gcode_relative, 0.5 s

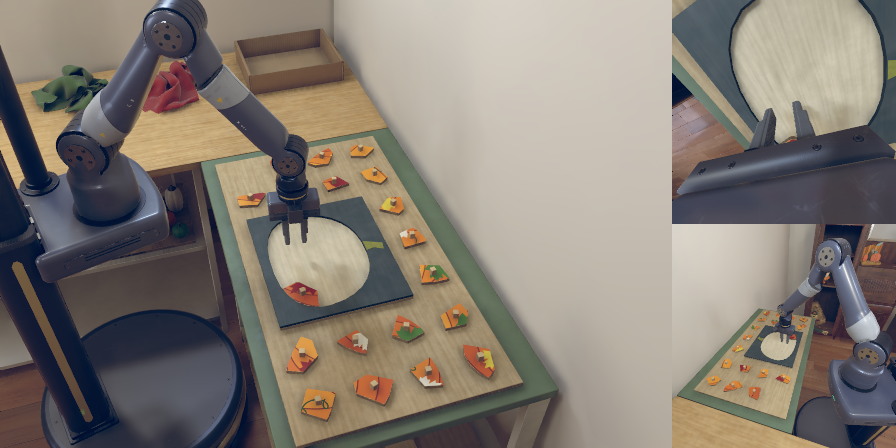R 389 -285 878, -2 -4 -100, 92 -38 0, 27. Base. Camera -106 -1264 1915, 39 63 -67, 85 -53 0

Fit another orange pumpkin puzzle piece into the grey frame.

G91 G1 X54.6 Y128.0 Z0.3 A-2.2 B0.5 C-16.7 S26.9
